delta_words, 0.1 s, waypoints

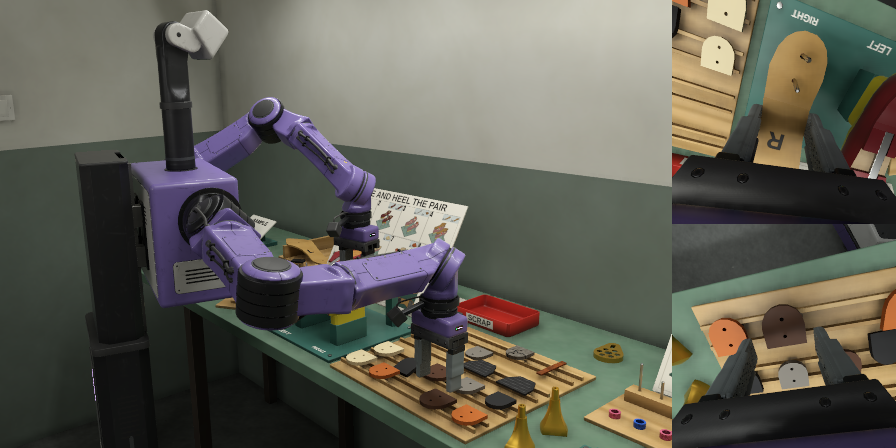R 169 557 1131, 0 100 0, -60 0 80, 66. L 35 475 1460, 0 100 0, -71 0 70, 49. Base. Camera 621, -1 23 97, 100 3 0

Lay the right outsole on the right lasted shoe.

R up 1 L down 1 ccw 1 open 19 B500500500
